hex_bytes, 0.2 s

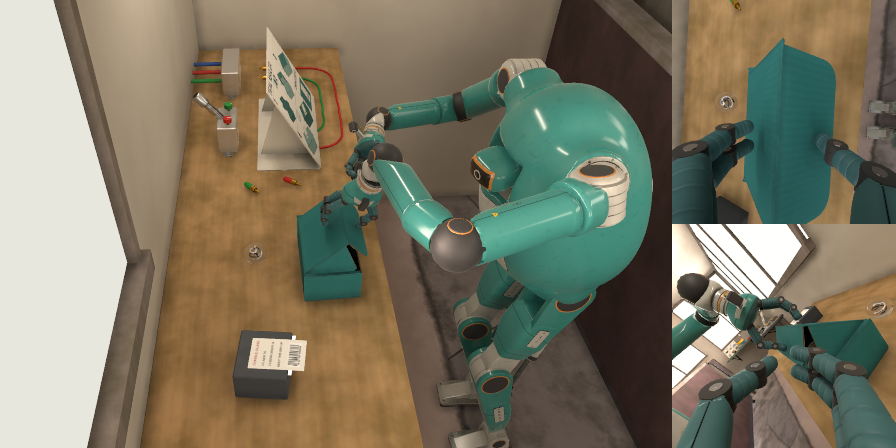R 86 953 1273, -24 8 -97, -73 64 23, 13, tips 0 -16 146, 12 15 146, -12 14 146. L 39 973 1112, -35 91 22, 94 33 12, 67, tips 0 43 146, 12 -41 147, -12 -41 147. Base. Camera 1129, 2 66 75, 100 -2 0

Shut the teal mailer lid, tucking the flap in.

800800800800800800E568008008008008008008008008007E17D28597667FA7DB7B28007F2801800800800800800800800800800
